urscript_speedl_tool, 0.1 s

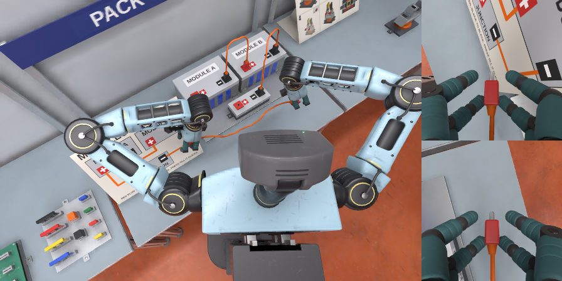R 292 824 506, 34 93 12, 30 1 -95, 33, tips 19 -24 131, 19 25 131, -19 15 130, -19 -15 130. L -136 807 327, -32 94 -8, -22 0 97, 33, tips 19 24 131, 19 -24 131, -19 -15 130, -19 15 130. Base. Camera 1012, -5 92 38, 100 6 0

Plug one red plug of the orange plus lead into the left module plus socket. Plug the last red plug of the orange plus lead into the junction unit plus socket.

speedl(in_tool([0.052, 0.072, -0.153, -0.13, -0.75, 0.60]), a=5) # right
rq_move(179) # right
set_thumb([0.000, 0.000, 0.000]) # right
set_index([0.000, 0.000, 0.000]) # right
set_middle([0.000, 0.000, 0.000]) # right
set_ring([0.000, 0.000, 0.000]) # right
speedl(in_tool([-0.045, 0.129, -0.225, -0.17, -0.78, 0.82]), a=5) # left
rq_move(180) # left
set_thumb([0.000, 0.000, 0.000]) # left
set_index([0.000, 0.000, 0.000]) # left
set_middle([0.000, 0.000, 0.000]) # left
set_ring([0.000, 0.000, 0.000]) # left
set_base([0.000, 0.000, 0.00])
